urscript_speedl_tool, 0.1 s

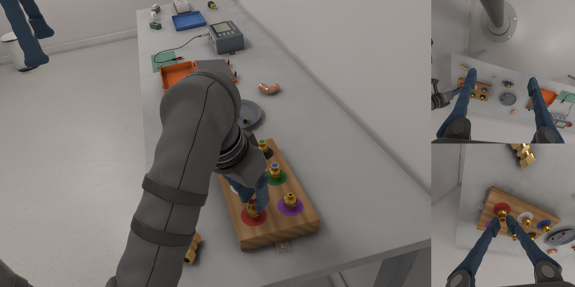R 11 439 378, 22 95 24, -73 0 68, 15. L -328 172 531, 0 100 0, -33 0 94, 124. Camera 522, -8 63 77, 99 13 0

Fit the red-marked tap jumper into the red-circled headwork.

speedl(in_tool([0.000, 0.000, 0.000, 0.00, 0.00, 0.00]), a=5) # right
rq_move(254) # right
speedl(in_tool([0.000, 0.000, 0.000, 0.00, 0.00, 0.00]), a=5) # left
rq_move(0) # left
